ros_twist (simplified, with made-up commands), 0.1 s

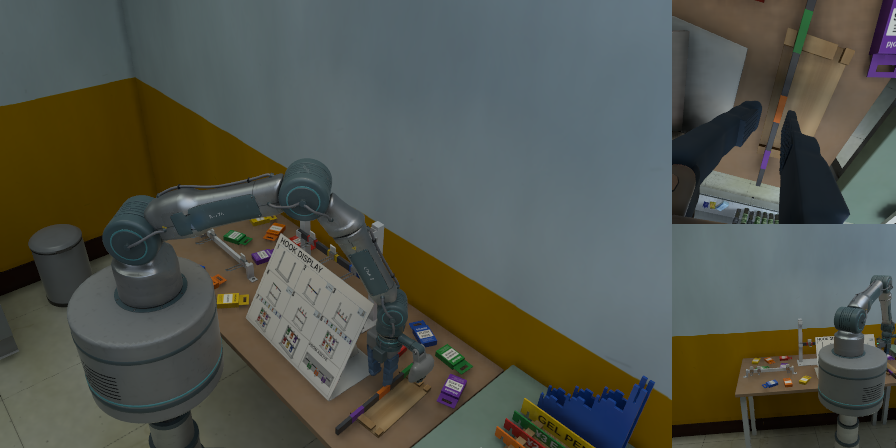R 286 -535 75, 0 0 -100, -27 -96 0, 29. Base. Camera -685 -928 1240, 73 41 -55, 50 -87 1

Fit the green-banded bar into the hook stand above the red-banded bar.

twist: {linear: {x: -0.001, y: -0.010, z: -0.101}, angular: {x: -0.07, y: 0.03, z: 0.09}}
gripper: {position: 0.029}
cmd_vel: {linear: {x: 0.000, y: 0.000}, angular: {z: 0.00}}
